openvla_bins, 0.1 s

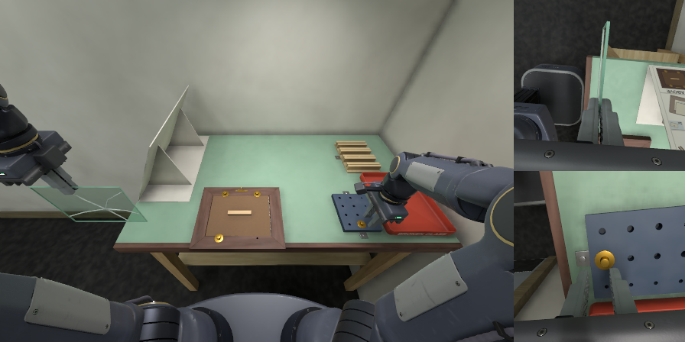R 355 151 591, 0 70 72, 0 -72 70, 23. L -434 39 436, 0 70 72, 0 -72 70, 2. Base. Head 0 46. Camera 1452, 0 -70 -72

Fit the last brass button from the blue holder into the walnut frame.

125 130 133 128 128 128 53 128 128 128 128 128 128 0 128 128 128 128 128
